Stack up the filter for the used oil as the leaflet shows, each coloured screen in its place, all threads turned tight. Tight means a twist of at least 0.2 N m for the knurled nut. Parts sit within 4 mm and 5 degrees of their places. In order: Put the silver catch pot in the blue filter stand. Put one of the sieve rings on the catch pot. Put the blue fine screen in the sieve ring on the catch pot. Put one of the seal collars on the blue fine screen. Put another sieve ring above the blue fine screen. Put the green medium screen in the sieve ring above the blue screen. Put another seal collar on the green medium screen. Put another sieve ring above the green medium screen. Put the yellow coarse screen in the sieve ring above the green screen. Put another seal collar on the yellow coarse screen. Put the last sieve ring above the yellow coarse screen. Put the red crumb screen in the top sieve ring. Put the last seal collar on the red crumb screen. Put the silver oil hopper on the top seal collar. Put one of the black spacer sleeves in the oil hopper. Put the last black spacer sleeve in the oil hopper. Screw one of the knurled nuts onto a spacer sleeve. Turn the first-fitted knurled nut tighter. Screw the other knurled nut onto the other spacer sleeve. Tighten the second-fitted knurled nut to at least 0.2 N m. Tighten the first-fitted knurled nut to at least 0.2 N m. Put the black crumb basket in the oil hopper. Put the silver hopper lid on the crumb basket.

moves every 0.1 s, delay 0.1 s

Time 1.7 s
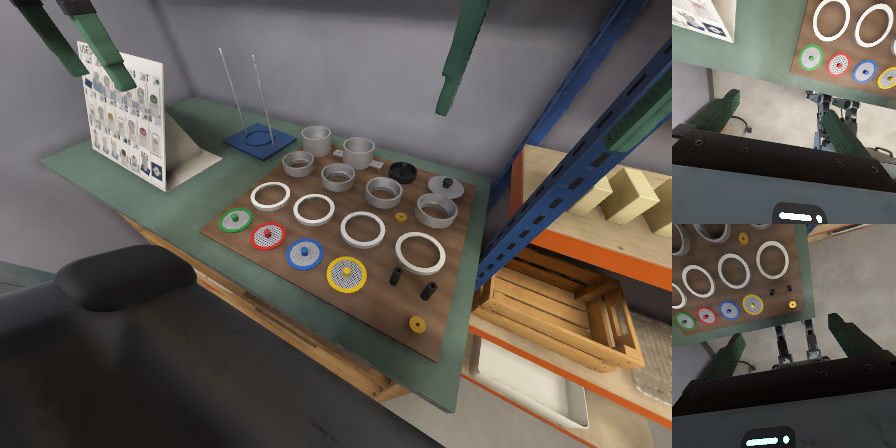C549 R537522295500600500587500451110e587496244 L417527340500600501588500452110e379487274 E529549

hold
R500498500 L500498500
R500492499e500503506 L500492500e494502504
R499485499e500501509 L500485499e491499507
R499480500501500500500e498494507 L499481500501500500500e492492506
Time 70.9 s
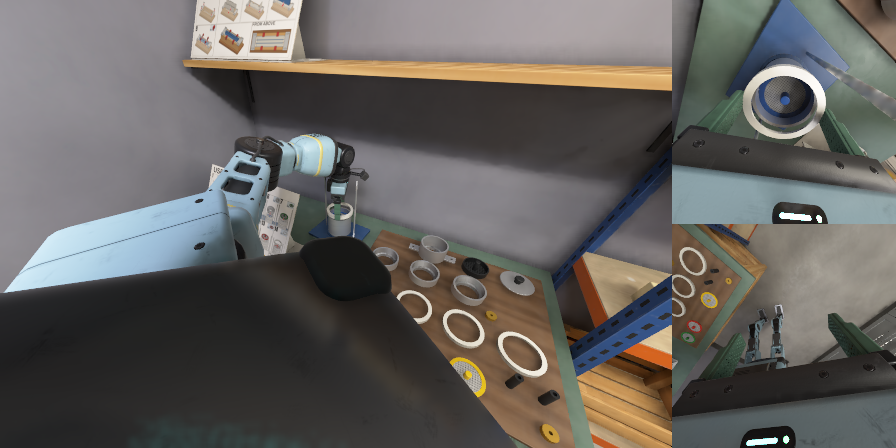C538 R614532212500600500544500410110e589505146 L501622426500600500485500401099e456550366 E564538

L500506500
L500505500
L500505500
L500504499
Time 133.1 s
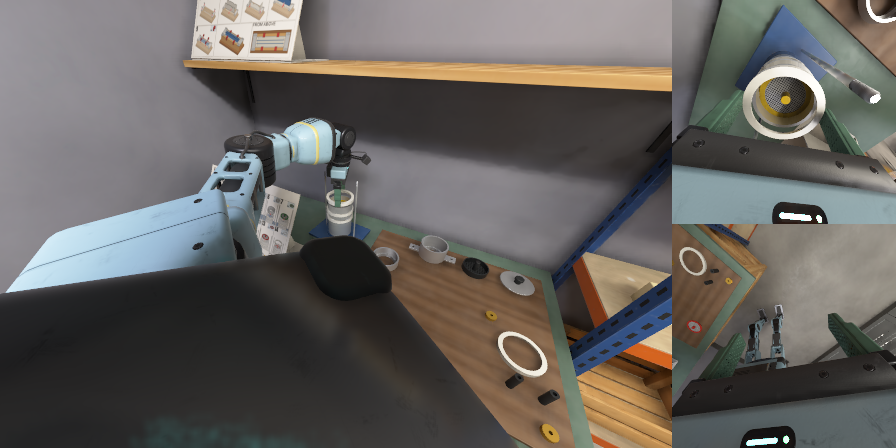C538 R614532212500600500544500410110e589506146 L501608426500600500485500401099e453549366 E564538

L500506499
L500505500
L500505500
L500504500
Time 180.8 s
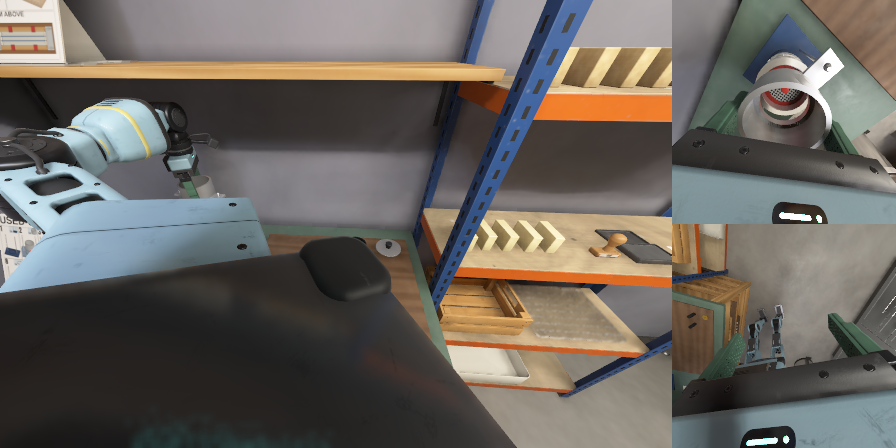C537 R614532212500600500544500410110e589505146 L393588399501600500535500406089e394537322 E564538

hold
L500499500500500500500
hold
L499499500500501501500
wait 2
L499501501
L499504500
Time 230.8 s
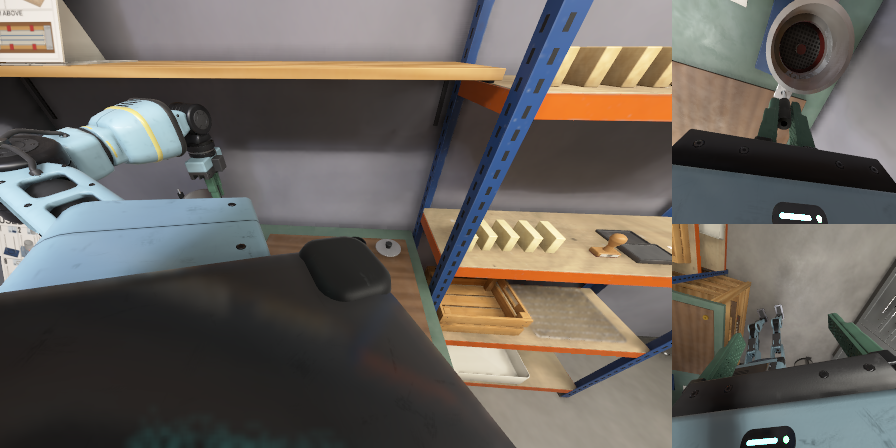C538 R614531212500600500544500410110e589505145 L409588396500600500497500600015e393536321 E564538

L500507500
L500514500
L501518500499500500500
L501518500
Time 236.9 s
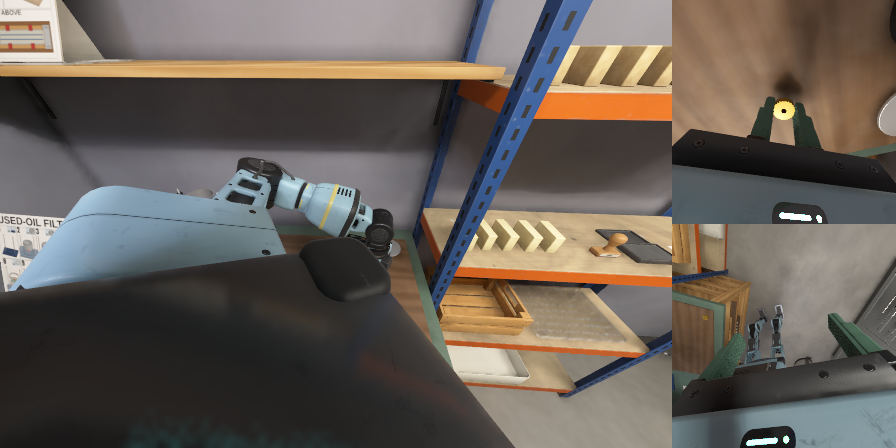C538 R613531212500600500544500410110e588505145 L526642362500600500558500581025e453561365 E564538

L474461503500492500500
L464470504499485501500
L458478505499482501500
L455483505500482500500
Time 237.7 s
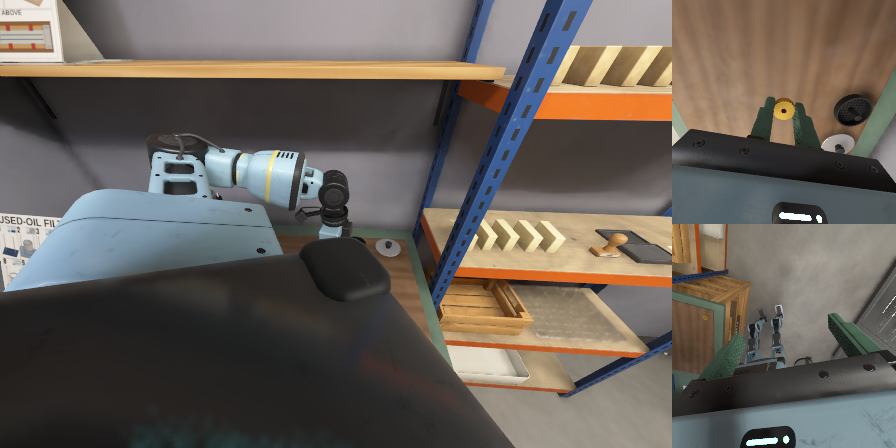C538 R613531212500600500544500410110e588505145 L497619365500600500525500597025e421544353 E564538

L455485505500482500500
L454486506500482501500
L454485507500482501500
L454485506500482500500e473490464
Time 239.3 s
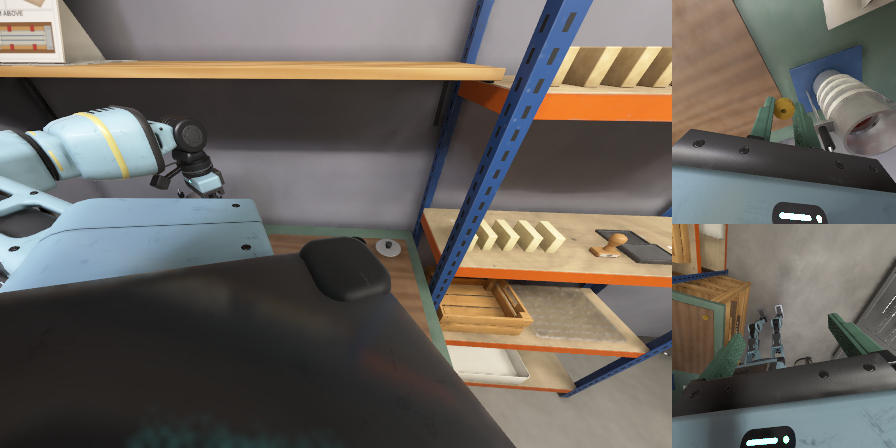C538 R614532212500600500544500410110e589505146 L414589374500600500423500564025e386533302 E564538

L491484502500493501500e500505501
L492483507500493500500
L494486522500495500500
L497491538
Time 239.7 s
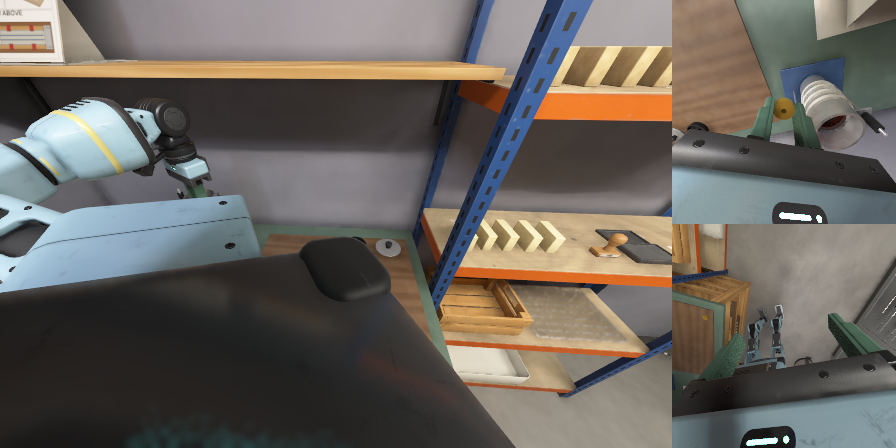C538 R614532212500600500544500410110e588505145 L409582375500600500415500553025e386537302 E564538

L501497546
L503500544
L502504530
L501507515
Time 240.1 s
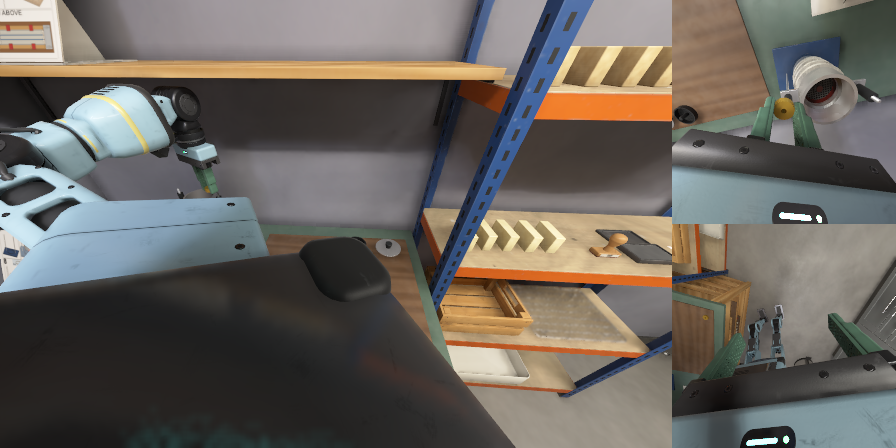C538 R614531212500600500544500410110e589505145 L409580390501600499414501552025e392535318 E564538

L500505505
hold
hold
hold
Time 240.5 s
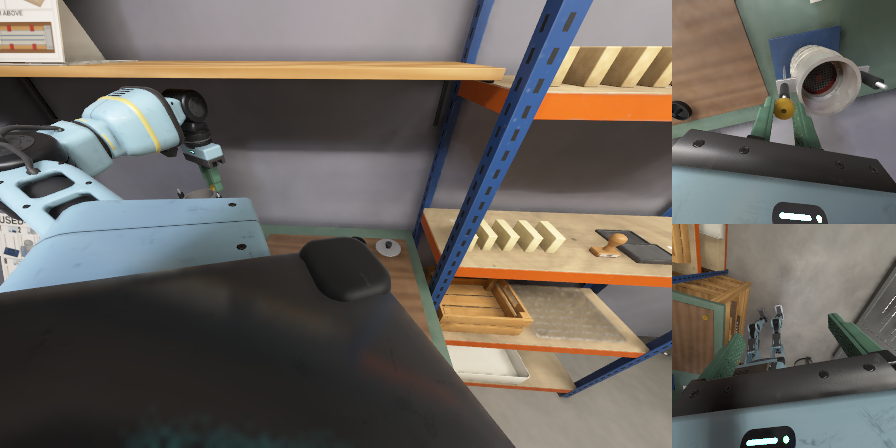C538 R614531212500600500544500410110e589505145 L409582396500600500415500552025e393536321 E564538

L500501500
L500503500
L499505501
L499505501
L500505500
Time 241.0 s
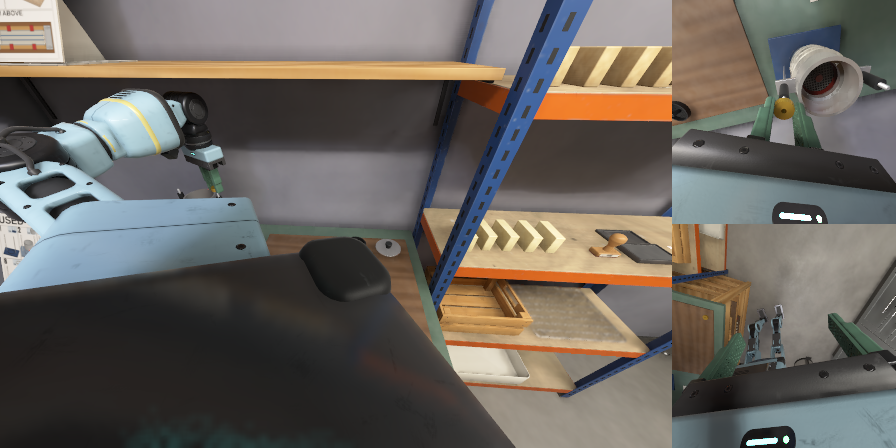C538 R614531212500600500544500410110e589505145 L409583396500600500415500552025e393536321 E564538

L501506499
L500506500
L500505500
L500505500
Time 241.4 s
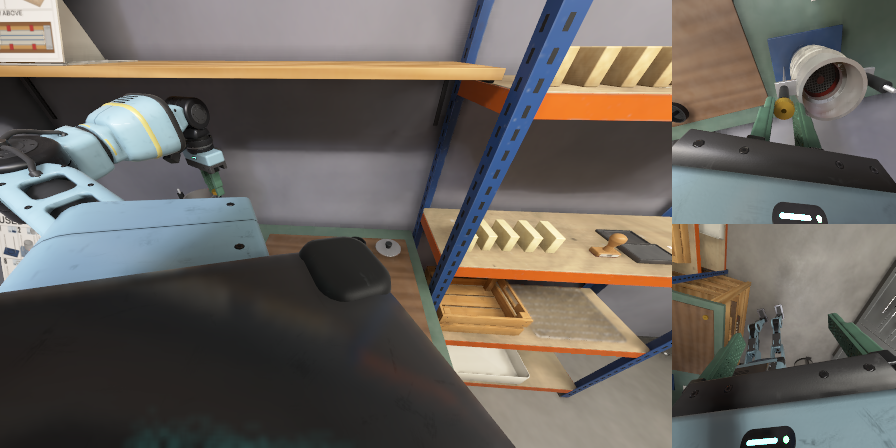C538 R614531212500600500544500410110e589505145 L409586396500600500415500552025e393537321 E564538

L500504500
L500503500e499505500
L500503500
hold
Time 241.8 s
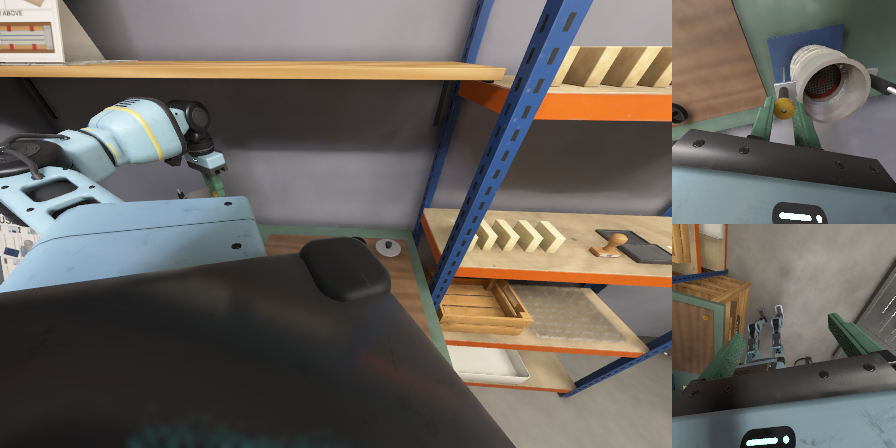C538 R614531212500600500544500410110e589505146 L409587397500600500415500552025e393538321 E564538

L500500500
hold
hold
hold
hold
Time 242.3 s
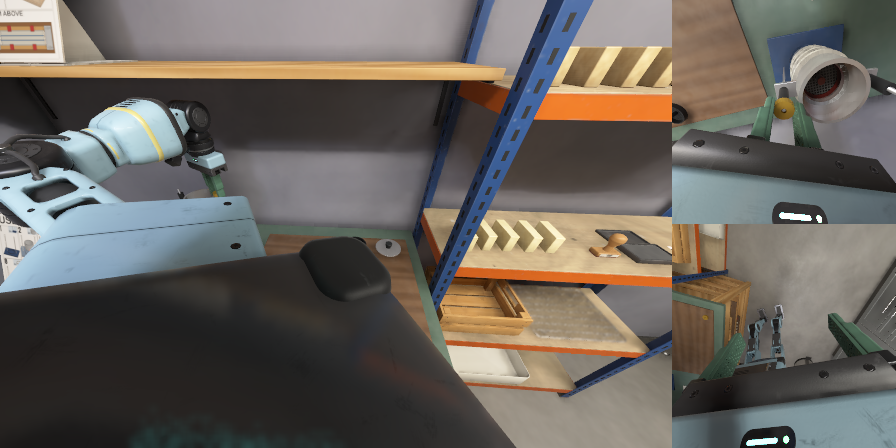C538 R614532212500600500544500410110e589505146 L409587397500600500415500552025e393538321 E564538

hold
L501500500500523500500
L501500500500546500500
L501500500500554500500
L501500500500554500500
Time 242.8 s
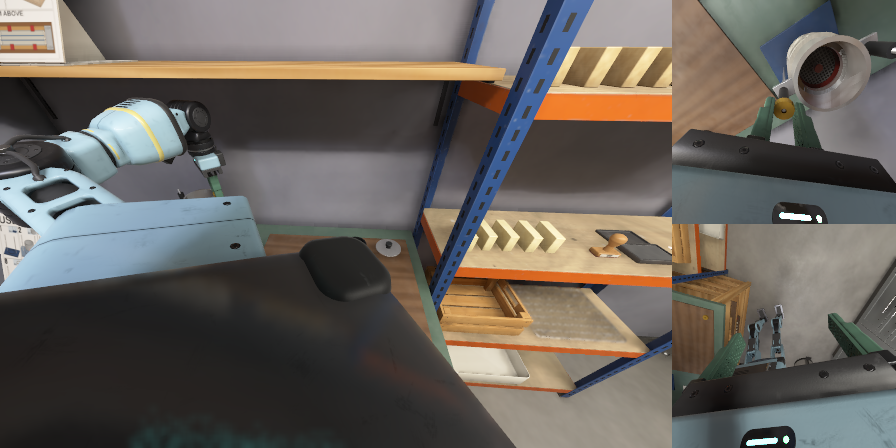C538 R614531212500600500544500410110e589505145 L409587396500600500437500578025e393539321 E564538

L500500500500554500500e500506501
L500500500500554500500
L501500500500554500500
L501499500500554500500
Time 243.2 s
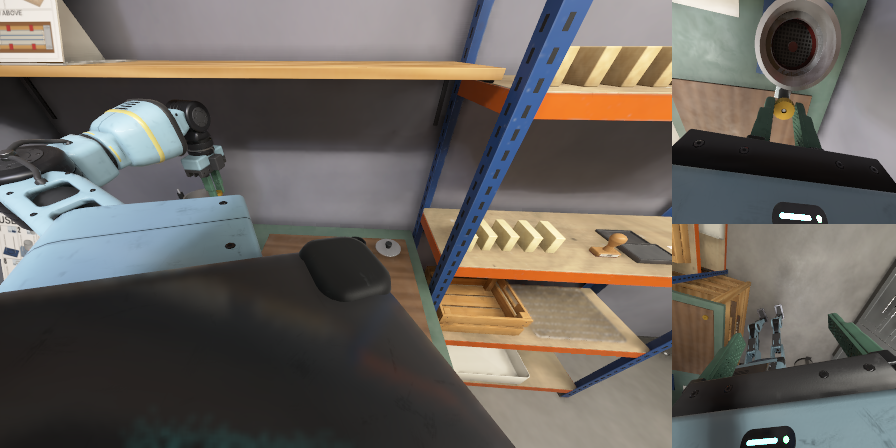C538 R614531212500600500544500410110e589505145 L408587396500600500525500597025e393540322 E564538

L501499500500554500500
L501499500500554500500e499505500
L501499500500554500500
L501499500500554500500
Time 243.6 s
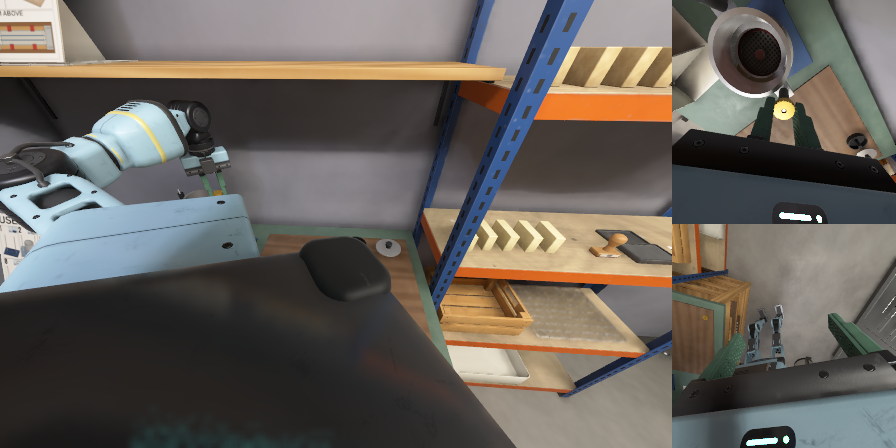C538 R614531212500600500544500410110e589506145 L409588397500600500588500547025e393542322 E564538

L501499500500554500500
L500499500500554500500
L500499500500554500500e500504500
L500499500500554500500
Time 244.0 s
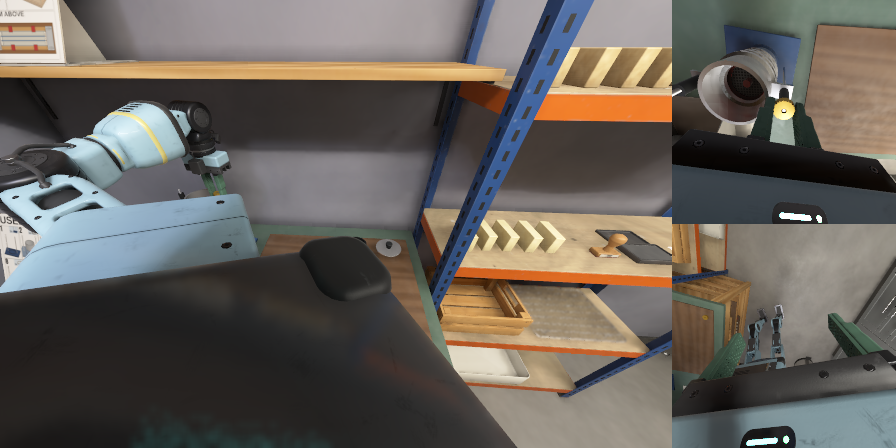C538 R614532212500600500544500410110e589505146 L409588397500600500595500468025e393542322 E564538

L501499500500554500500
L501499500500554500500
L500499500500554500500
L500499500500554500500e500504500
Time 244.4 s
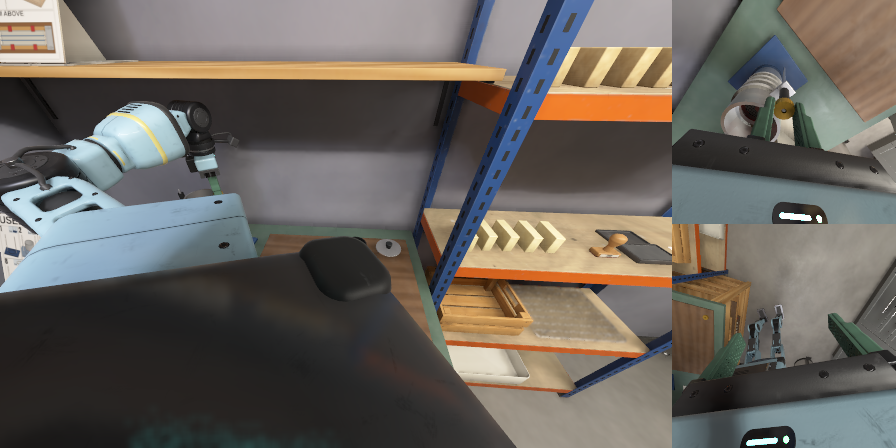C538 R614532212500600500544500410110e589505145 L409588396500600500540500408025e393543322 E564538

L500499500500554500500
L500499500500554500500
L500499500500554500500
L500499500500554500500
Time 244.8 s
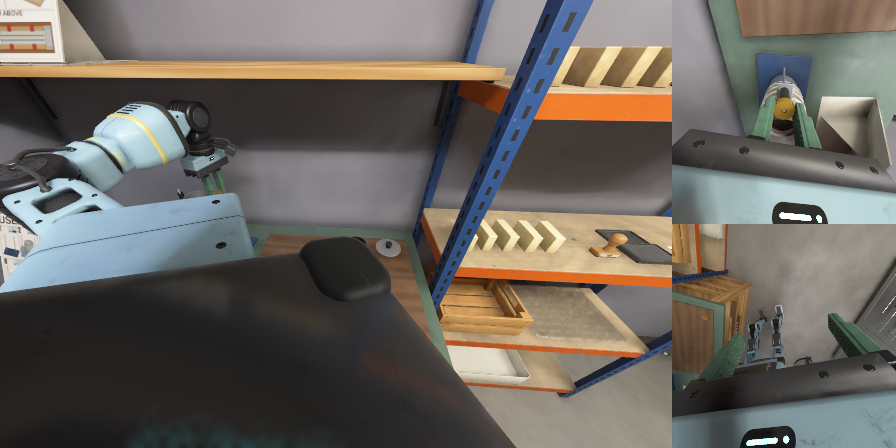C538 R614531212500600500544500410110e589505145 L409588396500600500459500409025e393544322 E564538

R500500500 L500499500500554500500e500503501
L500499500500554500500
L500499500500554500500
L501498500500550500500
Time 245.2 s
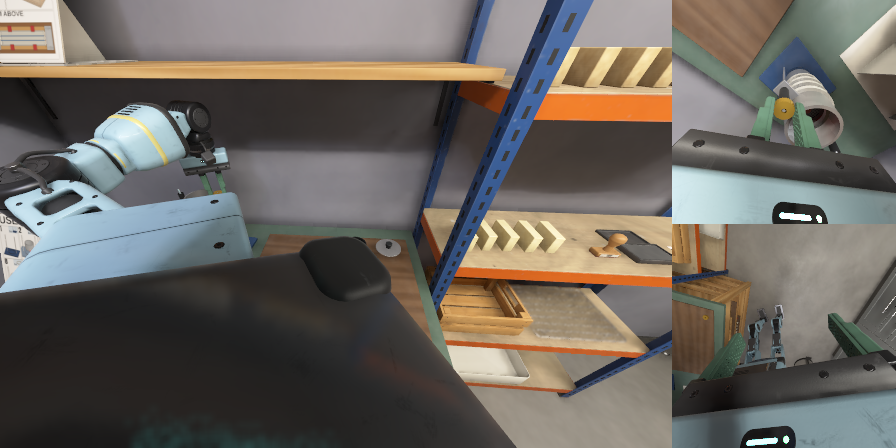C538 R614531212500600500544500410110e589505145 L409588396500600500405500468025e393544322 E564538

L500498500500531500500
L500498500500510500500
hold
hold
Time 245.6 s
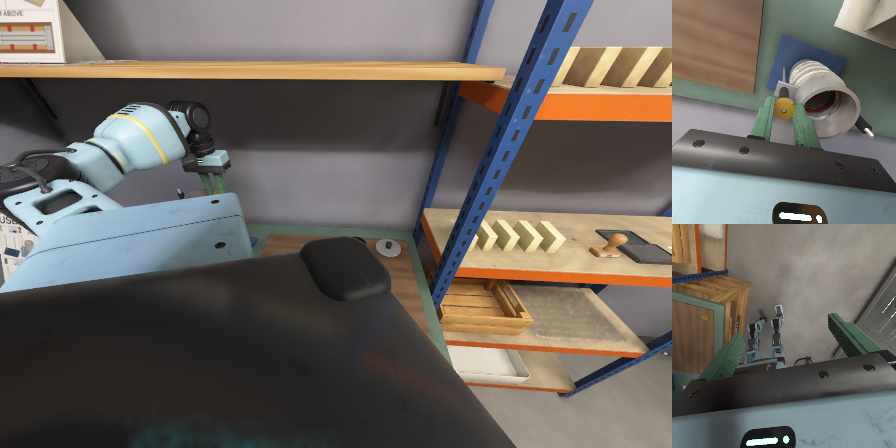C538 R614531212500600500544500410110e589505146 L409588396500600500400500505025e393544322 E564538

L500500500
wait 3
L500500500500500500510
L500500500500500500507
hold
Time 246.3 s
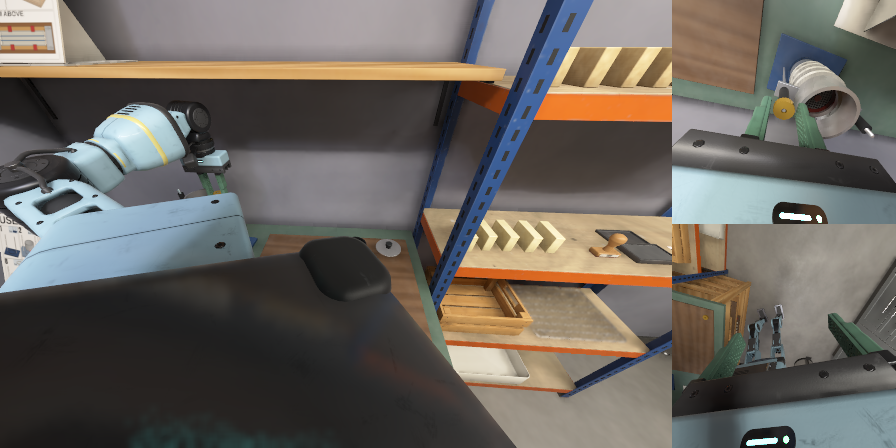C538 R614532212500600500544500410110e589505146 L409588396500600500400500505033e393544322 E564538

L500500500500494500500
L500500500500485500500
L500500500500471500500
L500500500500456500500
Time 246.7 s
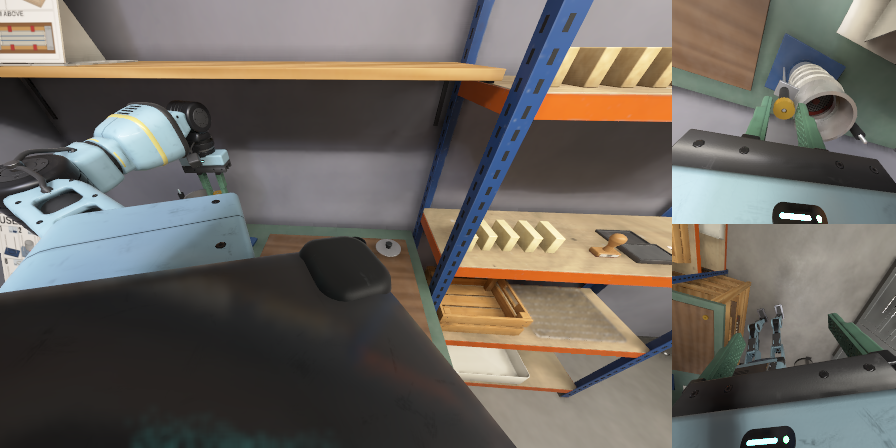C538 R614532212500600500544500410110e589505146 L409588396500600500400500495032e393544322 E564538

L500500500500449500500
L500500500500448500500e500501500
L500500500500447500500
L501500500500448500500
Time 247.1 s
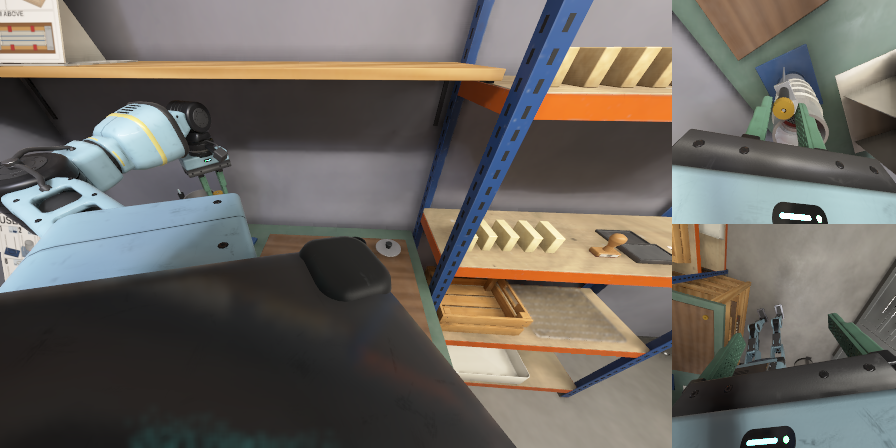C538 R614532212500600500544500410110e589505146 L409588396500600500436500423032e393543322 E564538

L500500500500447500500
L500500500500447500500e500500500
L500500500500447500500
L500500500500448500500
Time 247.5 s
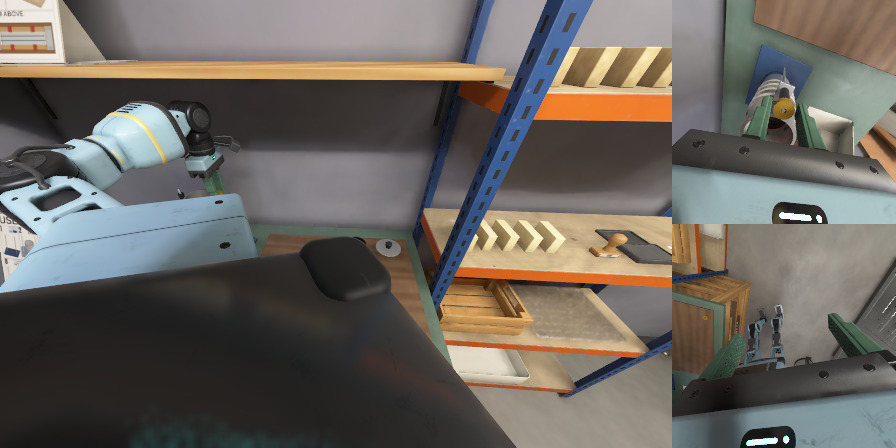C538 R614532212500600500544500410110e589505146 L409588397500600500512500401032e393542322 E564538

L500500500500447500500
L500500500500447499500
L500500500500447499500e500500500
L500500500500448500500
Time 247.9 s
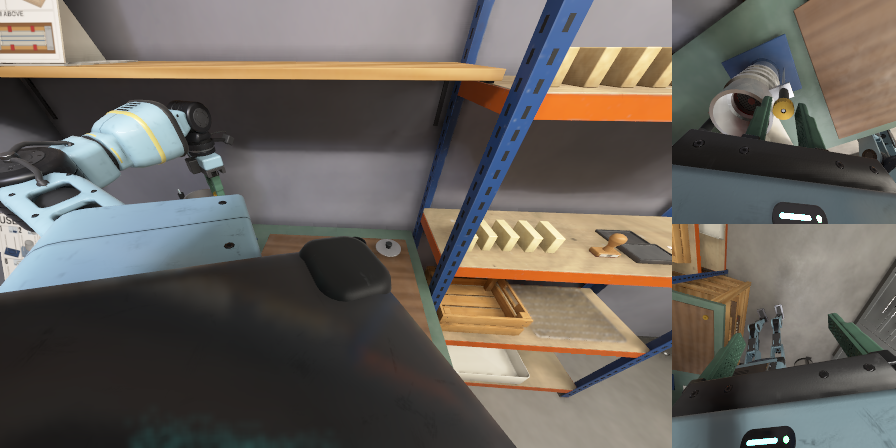C538 R614532212500600500544500410110e589505146 L409588397500600500573500432032e393541322 E564538

L500500500500448500500
L500500500500447500500
L500500500500448500500e500500500
L500500500500447500500
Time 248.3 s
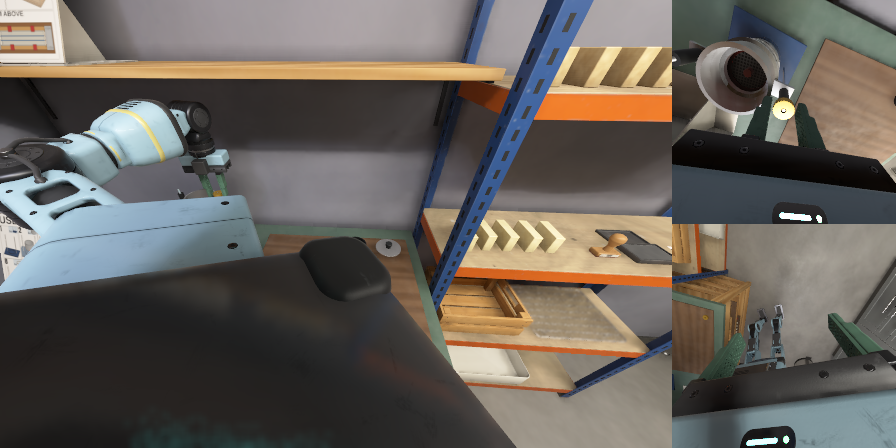C538 R614532212500600500544500410110e589505146 L409588397500600500599500516032e393540322 E564538

L500500500500447500500
L500500499500447500500
L500500499500448500500
L500500500500448499500e500499500
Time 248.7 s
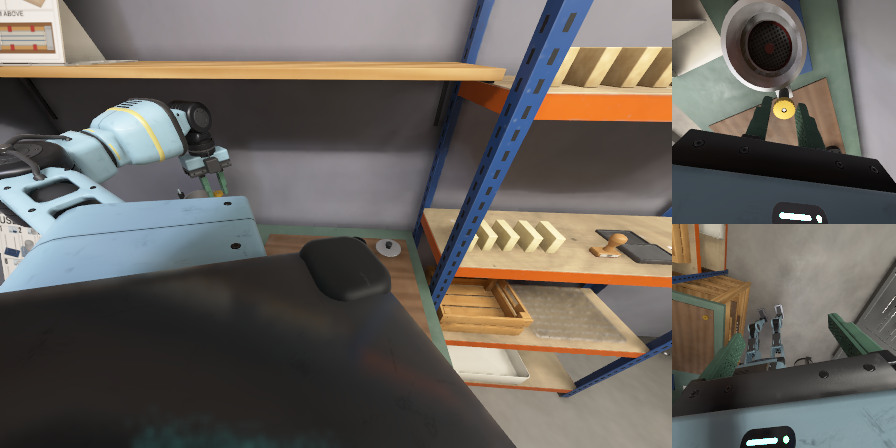C538 R614532212500600500544500410110e589505145 L409588396500600500557500582032e393538321 E564538

L500500500500447499500
L500500500500448500500
L500500500500448501500
L500500500500448500500e500498500
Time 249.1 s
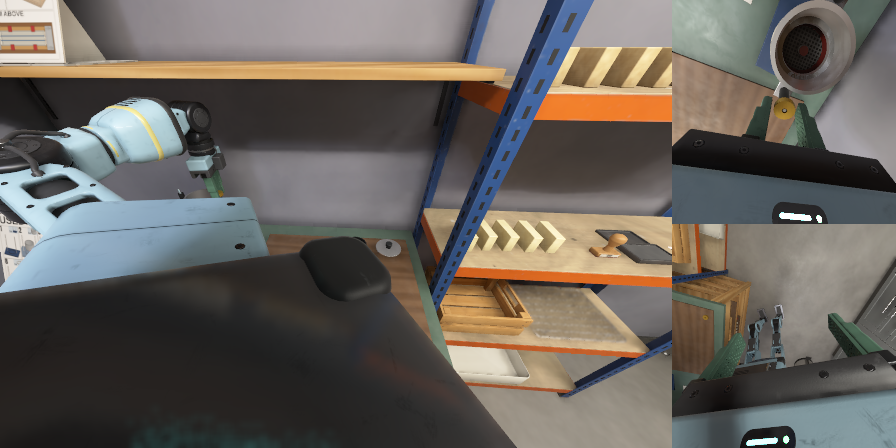C538 R614532212500600500544500410110e589505145 L409588396500600500480500598032e393537321 E564538

L500500500500447500500
L500501500500448500500
L500501500500466500500
L500500500500487500500
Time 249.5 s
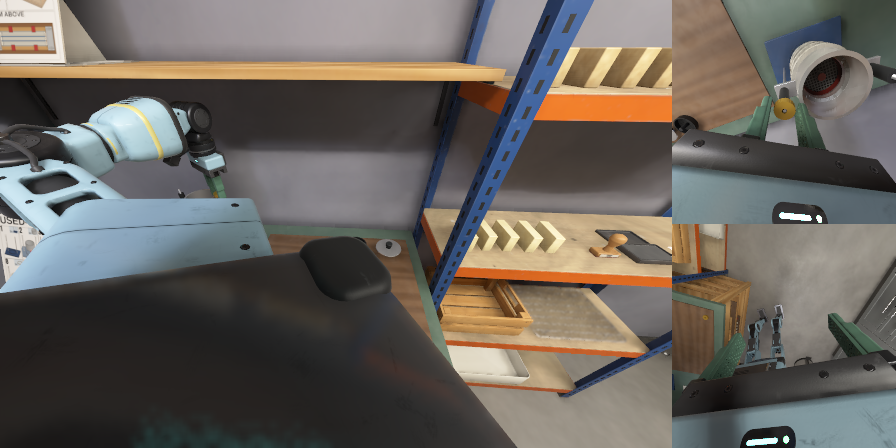C538 R614532212500600500544500410110e589505146 L409588397500600500418500557032e394535321 E564538

hold
L500499500500500500468
hold
L500500500
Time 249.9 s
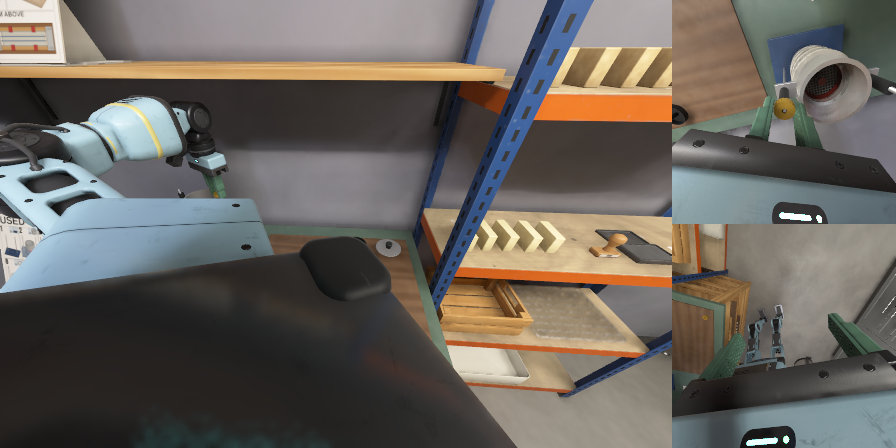C538 R614532212500600500544500410110e589505146 L409588397500600500415500552026e394535321 E564538

hold
L500500500500502500500
L500500500500519500500
L501500500500540500500e499507500
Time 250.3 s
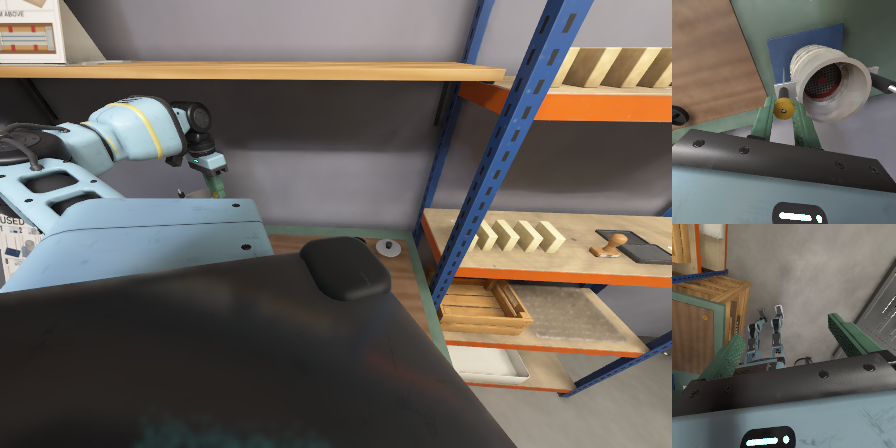C538 R614532212500600500544500410110e589505146 L409588397500600500418500557025e394535321 E564538

L501500500500551500500
L501500500500554500500
L501500500500554500500
L501500500500554500500
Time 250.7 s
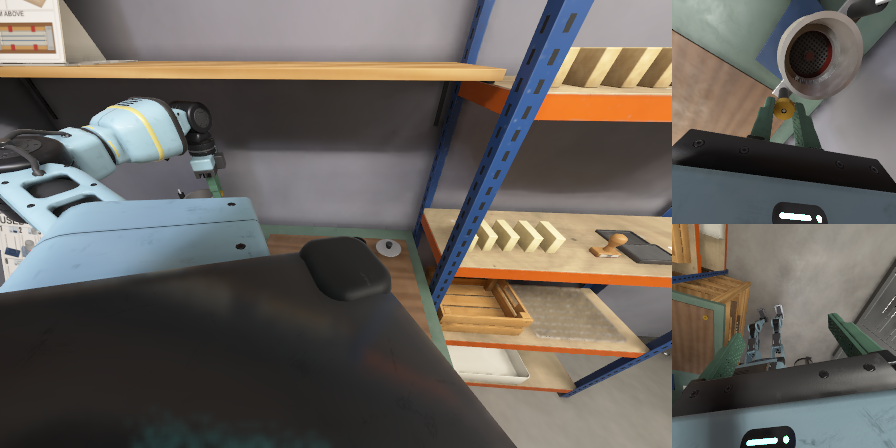C538 R614532212500600500544500410110e589505146 L409588397500600500481500598025e393537322 E564538

L501500500500554500500e499507500
L501500500500554500500
L501499500500554500500
L501499500500555500500
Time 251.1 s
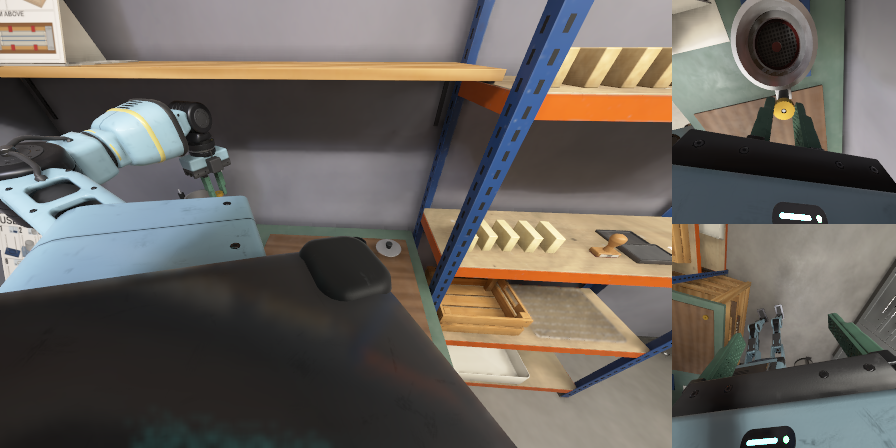C538 R614532212500600500544500410110e589505145 L409588397500600500550500587025e393539322 E564538

L501499500500555500500
L501499500500554500500e500505500
L501499500500554500500
L501499500500554500500
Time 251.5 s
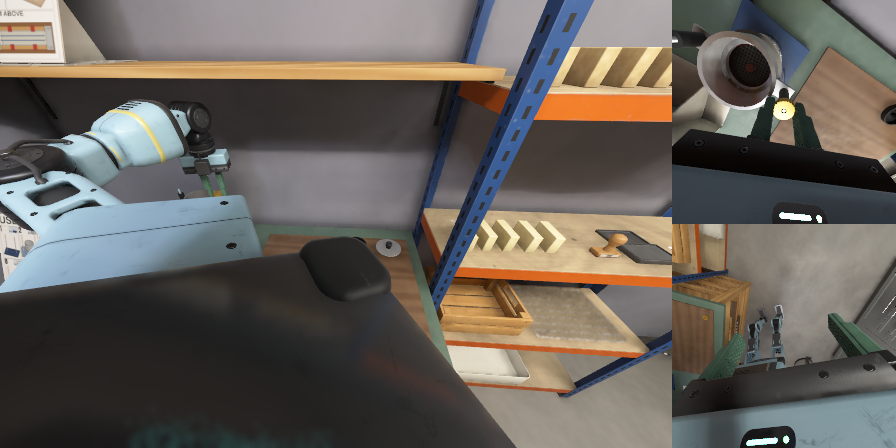C538 R614532212500600500544500410110e589505145 L409588397500600500598500521025e393540321 E564538

L500499500500554500500
L500499500500554500500
L500499500500555500500e500505501
L500499500500554500500
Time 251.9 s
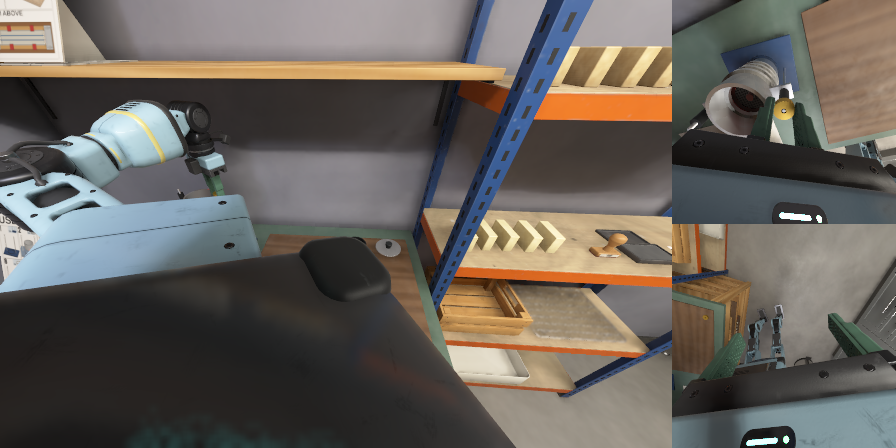C538 R614531212500600500544500410110e589505145 L409588396500600500582500442025e393541321 E564538

L501499500500554500500
L500499500500554500500
L500499500500554500500
L500499500500553501500e500503501
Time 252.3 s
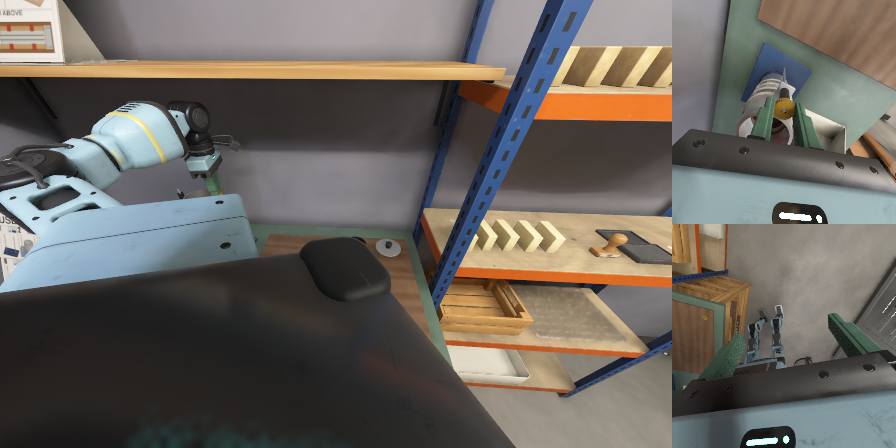C538 R613531212500600500544500410110e589505145 L409588396500600500502500400025e393542322 E564538

L500499500500554501500
L500499500500554500500
L500499500500554500500
L500499500500555500500
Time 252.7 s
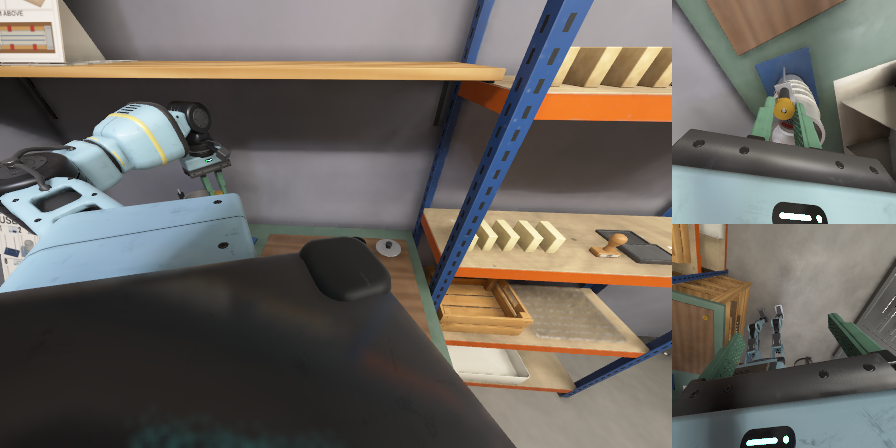C538 R614531212500600500544500410110e589505145 L409588396500600500436500423025e393543322 E564538

L500499500500554500500e500504501
L500498500500553500500
L500498500500535500500
L500498500500514500500
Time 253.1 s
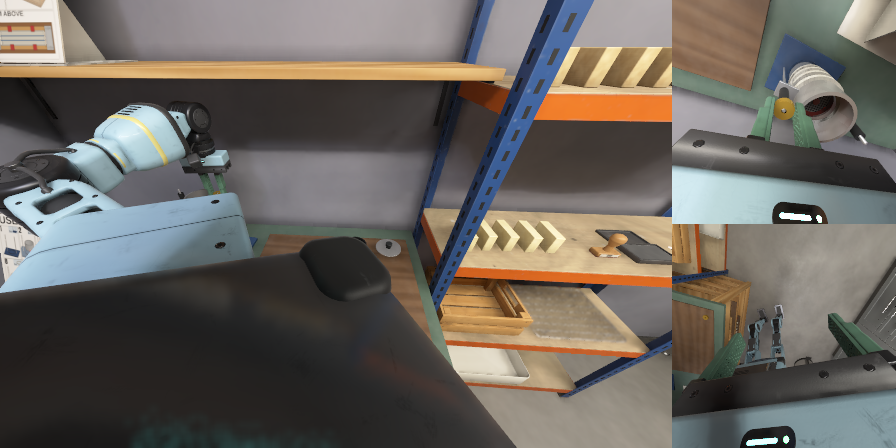C538 R614531212500600500544500410110e589505145 L409588396500600500400500501025e393544322 E564538

hold
hold
L500498500500500500510
L500498500500500500507
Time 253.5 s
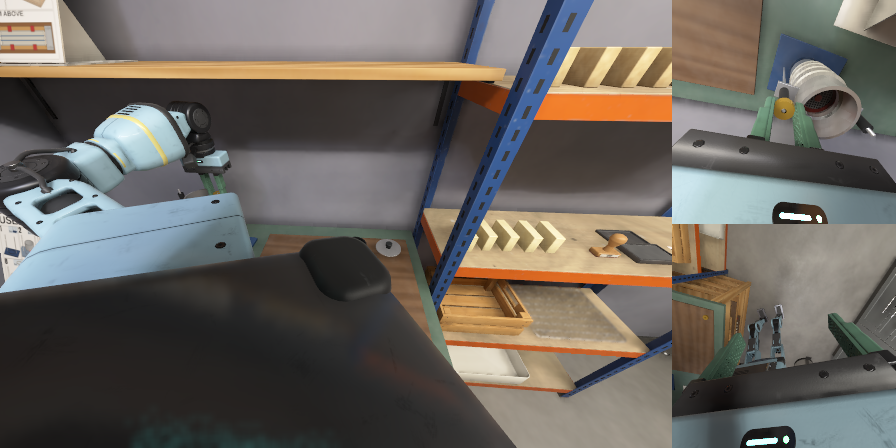C538 R614532212500600500544500410110e589505145 L409588396500600500400500507025e393544322 E564538

hold
hold
L500501500500499500500
L500501500500493500500
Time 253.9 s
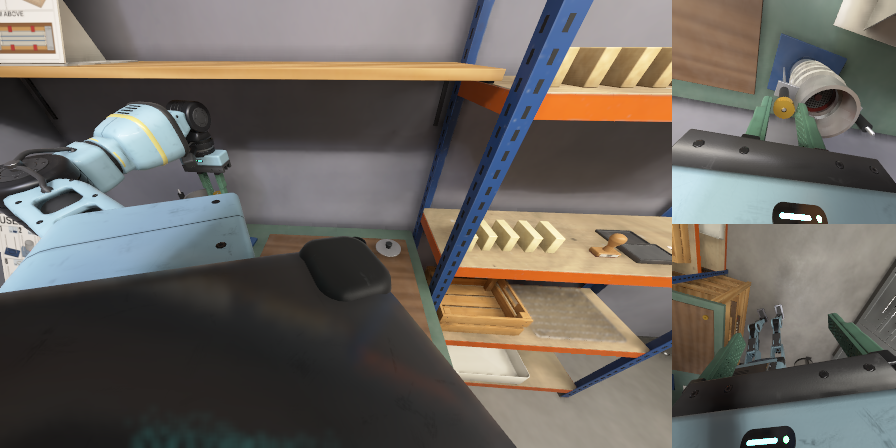C538 R614532212500600500544500410110e589505146 L409587397500600500400500507032e393544322 E564538

L500501500500486500500
L500501500500471500500
L500500500500456500500
L500500500500449500500e500501500
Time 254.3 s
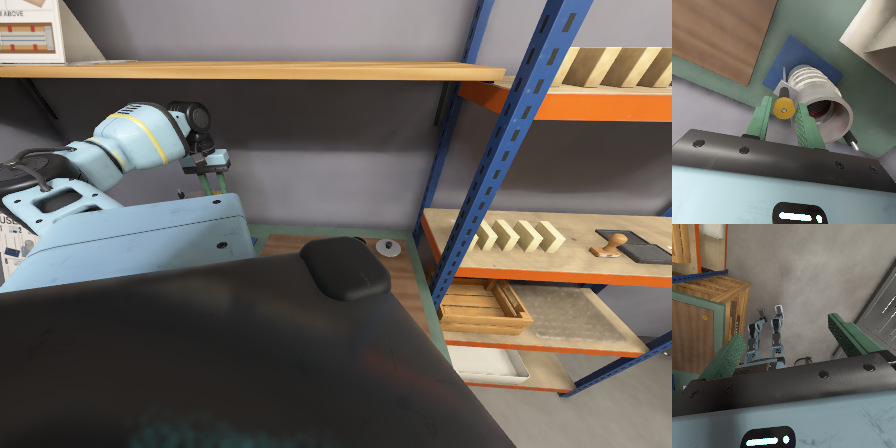C538 R614532212500600500544500410110e589505146 L409588397500600500404500473032e393543322 E564538

L500500500500447500500
L501500500500447500500
L500500500500447500500
L500500500500447500500e500500500
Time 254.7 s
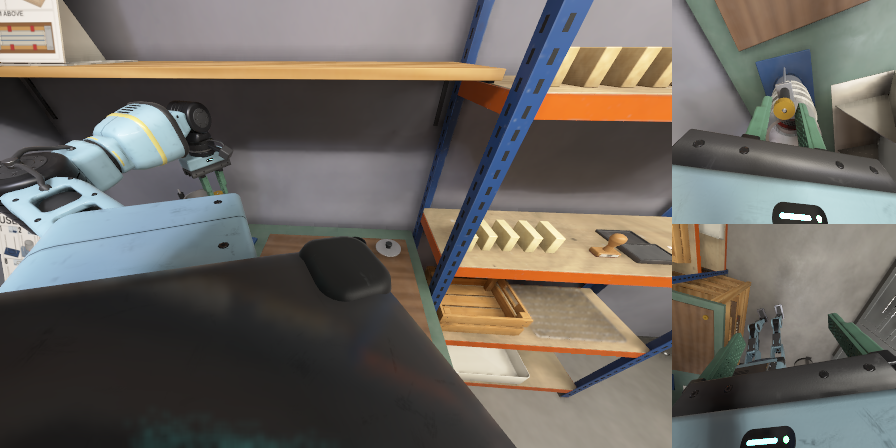C538 R614531212500600500544500410110e589505146 L409588397500600500452500412032e393543322 E564538

L500500500500447500500
L500500500500448500500
L500500500500448500500
L500500500500447499500e500500500
